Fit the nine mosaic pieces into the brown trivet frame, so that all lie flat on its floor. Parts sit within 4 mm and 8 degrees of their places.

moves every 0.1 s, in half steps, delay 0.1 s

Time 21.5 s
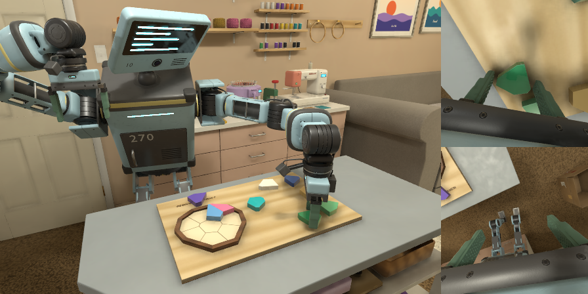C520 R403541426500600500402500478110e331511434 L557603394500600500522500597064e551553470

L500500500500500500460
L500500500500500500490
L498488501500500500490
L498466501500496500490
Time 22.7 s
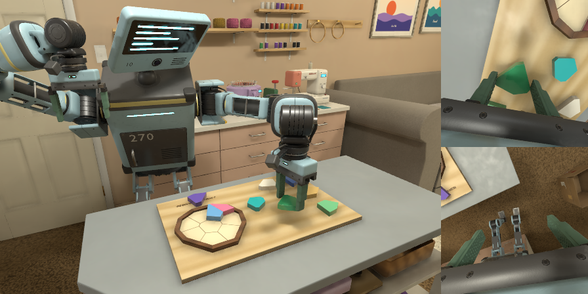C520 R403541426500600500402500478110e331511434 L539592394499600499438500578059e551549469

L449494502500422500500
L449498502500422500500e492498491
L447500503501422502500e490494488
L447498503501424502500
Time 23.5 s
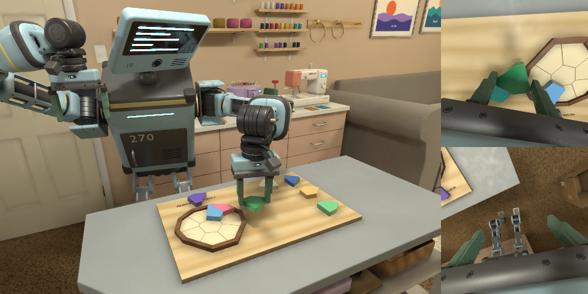C520 R403541426500600500402500478110e331511434 L517592394500600500404500474059e546550464

L450508503500426500500e485502488
L453512501500430500500e485500488
L461518501500442500500
L475524502500462500500
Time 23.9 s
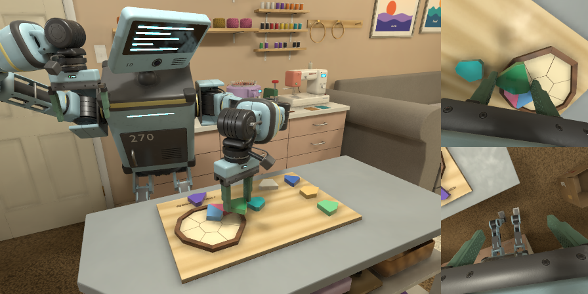C520 R403542426500600500402500478110e331511434 L507594395500600500429500430059e542552461

L488518500498480501500
L496508500
hold
L500500500
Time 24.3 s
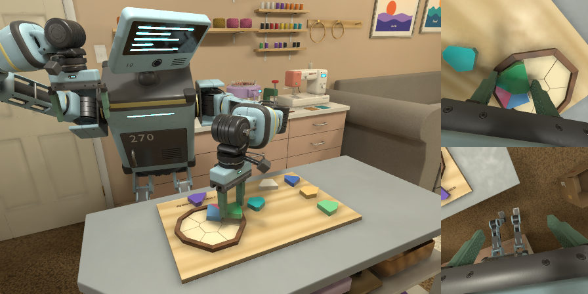C520 R403541426500600500402500478110e331511434 L505597395500600499435499424059e542553461

hold
L500502500502498499500
L500506500
L500510500
L502510499
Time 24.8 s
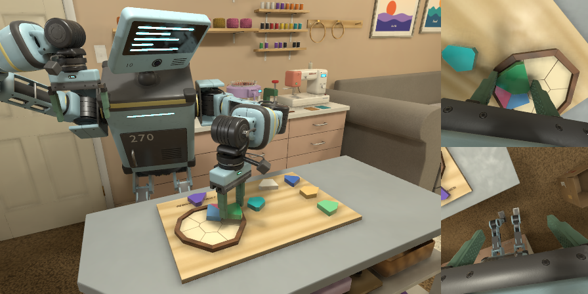C520 R403541426500600500402500478110e331511434 L505598395500600500436500423059e542554461

L500510500
L496510500
L494510502
L496508500
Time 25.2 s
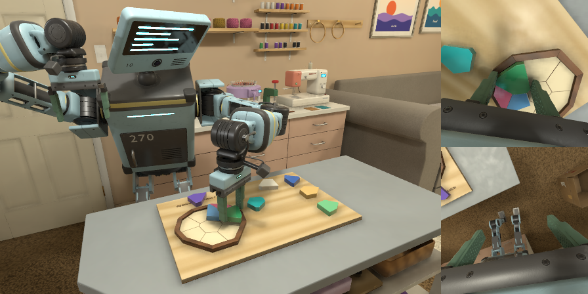C520 R403541426500600500402500478110e331511434 L505600395500600500436500423059e542555461

L500508500
L503508501
L504506502
hold
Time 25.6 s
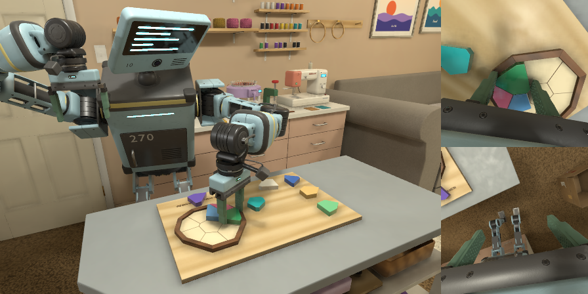C520 R403541426500600500402500478110e331511434 L505602395500600500436500423059e542556461

hold
hold
L500502500500500500510
L500502500500500500507
hold
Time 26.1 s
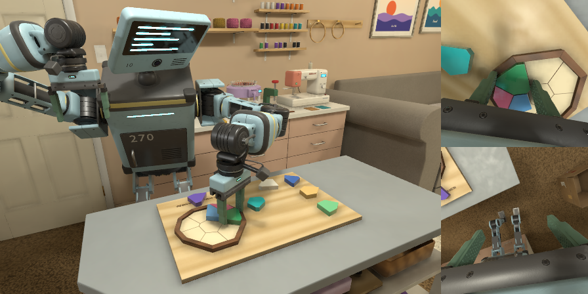C520 R403541426500600500402500478110e331511434 L505602395500600500436500423065e542556461

hold
L498494501
L498478504500506500500
L493464507500518500500
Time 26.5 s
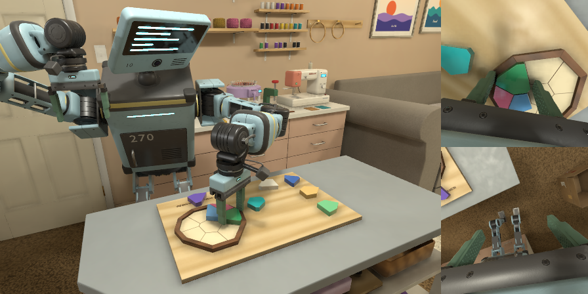C520 R403541426500600500402500478110e331511434 L505600395500600500434500425066e542555461

L482464516500540500500
L471474525500560500500
L469484529500568500500e504488502
L467488530502572499500e500490500
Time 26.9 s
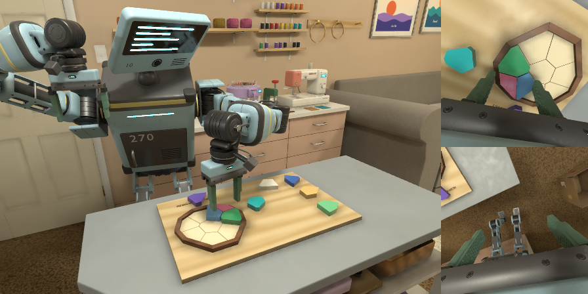C520 R403542426500600500402500478110e331511434 L498594401500600500407500462066e543552462

L467492530502572499500e500494500
L467496530501572502500e500498500
L467498530501574502500
L467498530500572500500
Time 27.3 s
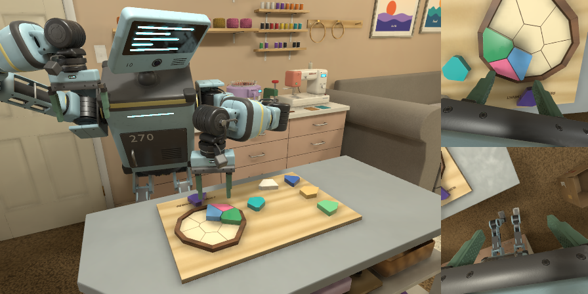C520 R403541426500600500402500478110e331511434 L492593407500600500401500510066e543552462

L467500530500572500500
L466500529500572500500
L466504529500574500500
L467506530500572500500e495500496
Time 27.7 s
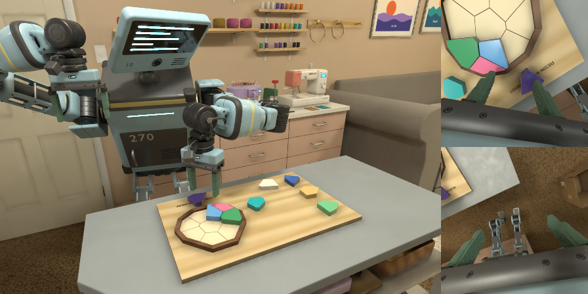C520 R403541426500600500402500478110e331511434 L484593413500600500421500561066e542553461

L469510529501566502500e495500496
L474514523501556502500
L482518516500538500500
L489518509500522500500
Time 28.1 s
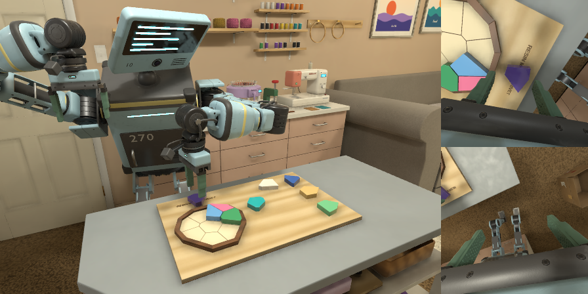C520 R403541426500600500402500478110e331511434 L479596418500600500452500588066e541554461

L495512503500510500500
L500504500
hold
hold
L501510502
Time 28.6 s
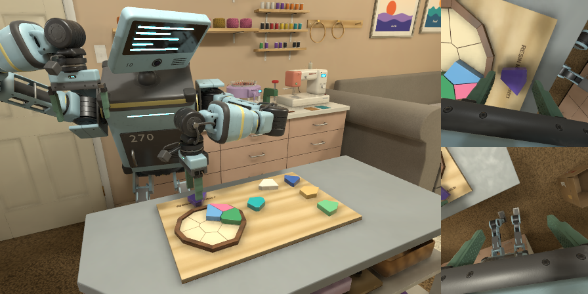C520 R403541426500600500402500478110e331511434 L478598418500600500456500590066e541555460

L501518502502498499494
L501522502
L500520500
L500516500
